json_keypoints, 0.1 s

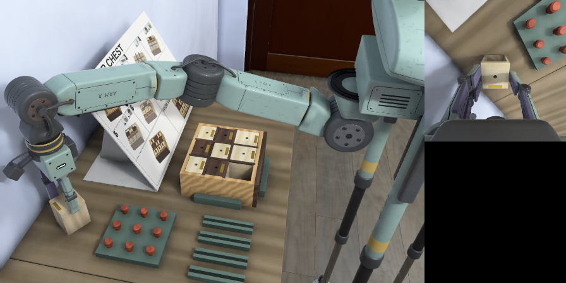R 800 313 81, 0 0 -100, -82 57 0, 51. Base. Camera 383 802 720, 16 -74 -65, -98 -21 0
{"arm": {"points": [800.4, 312.8, 200.7, 829.5, 292.6, 80.6, 770.9, 333.2, 80.8]}, "base": [0.0, 0.0, 0.000]}

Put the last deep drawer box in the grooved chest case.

{"arm": {"points": [800.5, 312.8, 204.7, 825.3, 295.5, 84.6, 775.1, 330.3, 84.8]}, "base": [0.0, -0.1, 0.000]}
